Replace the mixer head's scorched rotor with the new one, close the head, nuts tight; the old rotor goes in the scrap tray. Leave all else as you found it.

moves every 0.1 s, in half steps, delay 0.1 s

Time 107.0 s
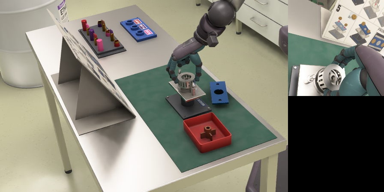C533 R516699575500600500400500510049t515513624i524577625m506577625r490542556l478542551e600586605

R501514503
R502512504
R503510502
R502506501
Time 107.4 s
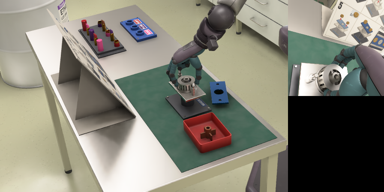C533 R516702575500600500400500510049t515513624i524577625m506577625r490542556l478542551e599587604

R502502501
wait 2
Rt502518498i499492499m500492499r500501500
Rt500506500i500497500m500497500
Rt500499500i500501500m500501500r500499500
Rt500497500i500503500m500503500r500499500
Rt500495500i500505500m500505500
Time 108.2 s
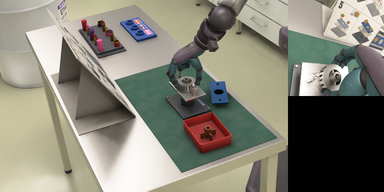C533 R516702575500600500400500510051t515512625i524577625m506578626r490542556l478542551e599587603

Rt500490500i500513500m500512500r500500503l500498504
Rt500493500i500510500m500510500r500499504l500499503
Rt500497500m500506500r500499508l501498506
Rl501500503
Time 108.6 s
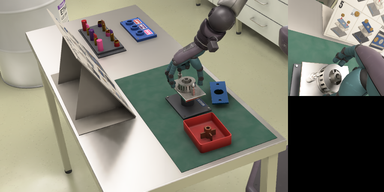C533 R516703575500600500400500510071t515503625i524589626m506589625r490541560l478540554e599587603

Rl500500503
R501496503r500500502l500500502
R501486503
R503468502r500500501
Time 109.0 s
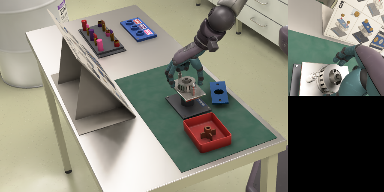C533 R516702575500600500400500510070t515504625i524589625m506589625r490540565l478540558e599587603

R516442509l500500501
R535426517500498500500
R562436533
R587462543500496500500l501499501
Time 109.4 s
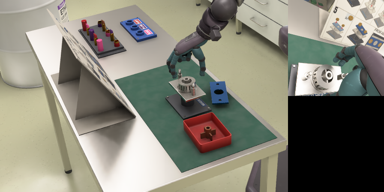C533 R519693576500600500400500509070t515504625i524590625m506589625r490540566l478540559e604584608

R601492548
R602516549
R585548542501498498500
R563576531
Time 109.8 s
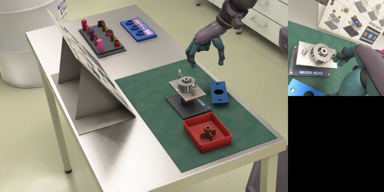C533 R536692584499600500400499508070t515504625i524590625m506589625r490540566l479539560e619580616

R536596518500496500500
R516602509
R507590505
R502570501
